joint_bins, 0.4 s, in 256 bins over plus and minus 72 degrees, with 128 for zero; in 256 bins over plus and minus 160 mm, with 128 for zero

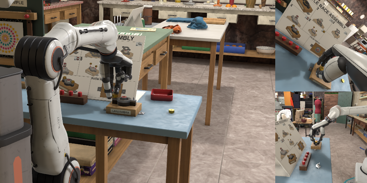R joints -15 -16 111 -13 51 -15, 541 151 879, 6 1 -100, 96 28 6, 24, tips 21 45 176, 34 88 178, 8 93 179, -14 57 94, -30 56 84. Torso joints 187. Base. Camera -699 -725 1334, 82 50 -29, 53 -85 3

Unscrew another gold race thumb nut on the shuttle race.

133 130 126 133 128 120 38 128 128 128 128 129 128 128 126 128 128 128 128 128 128 128 128 128 128 128
